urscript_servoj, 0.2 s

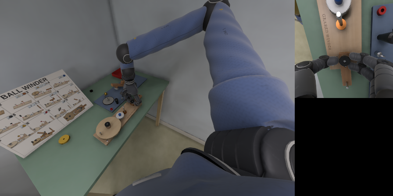R joints 114 38 -117 125 -70 9 150, 620 -169 36, -1 0 -100, 92 39 -1, 25, tips 0 -25 159, 15 23 160, -15 22 160. Torso joints 587. Base. Camera 129 -42 576, 63 -32 -70, -45 -89 0
servoj([1.9870, 0.6649, -2.0392, 2.1733, -1.2254, 0.1619, 2.6250])
rq_move(212)
set_thumb([0.000, -0.025, 0.159])
set_index([0.015, 0.023, 0.160])
set_middle([-0.015, 0.022, 0.160])
set_torso([0.587])
set_base([0.000, 0.000, 0.0000])

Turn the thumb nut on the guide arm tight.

servoj([2.0052, 0.6617, -2.0667, 2.1743, -1.1993, 0.1637, 2.2058])
rq_move(209)
set_thumb([0.000, -0.026, 0.159])
set_middle([-0.015, 0.023, 0.160])
set_torso([0.589])
set_base([0.000, 0.000, 0.0002])
